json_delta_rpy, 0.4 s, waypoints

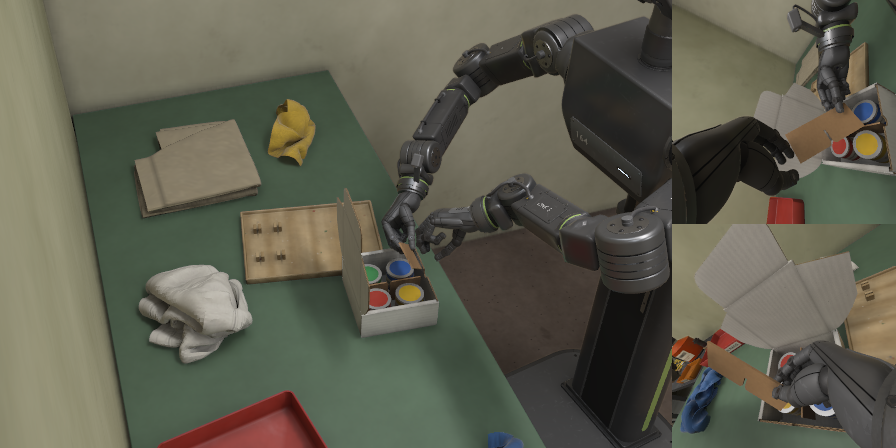R 435 -155 135, 11 94 -31, 88 -24 -41, 0, tips 12 35 105, 19 47 105, 5 46 106, -9 36 47, -18 35 43. L 456 -43 225, 46 3 -88, -47 85 -22, 14, tips 13 -26 104, 20 -52 105, 5 -53 105, -8 -34 55, -18 -33 50. Base. Camera 1160 945 1371, -34 -66 -67, -89 46 0

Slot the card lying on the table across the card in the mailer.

{"right": {"position": {"x": 18.1, "y": -26.2, "z": -8.2}, "rotation": {"roll": -30.9, "pitch": -3.8, "yaw": 6.6}, "thumb": {"thumb_x": 1.2, "thumb_y": 12.9, "thumb_z": -4.9}, "index": {"index_x": -1.0, "index_y": -6.2, "index_z": -2.7}, "middle": {"middle_x": -0.6, "middle_y": -7.2, "middle_z": -3.6}, "ring": {"ring_x": 0.3, "ring_y": -0.2, "ring_z": 0.2}, "little": {"little_x": 0.3, "little_y": 0.0, "little_z": 0.0}}, "left": {"position": {"x": 24.0, "y": -10.4, "z": -18.4}, "rotation": {"roll": -12.0, "pitch": 21.9, "yaw": 17.9}, "grip": 0.19, "thumb": {"thumb_x": 0.1, "thumb_y": 0.5, "thumb_z": 1.1}, "index": {"index_x": 0.0, "index_y": -2.4, "index_z": 0.3}, "middle": {"middle_x": 0.0, "middle_y": -1.3, "middle_z": 0.2}, "ring": {"ring_x": -0.1, "ring_y": -0.3, "ring_z": 0.3}, "little": {"little_x": 0.2, "little_y": -0.1, "little_z": -0.3}}}
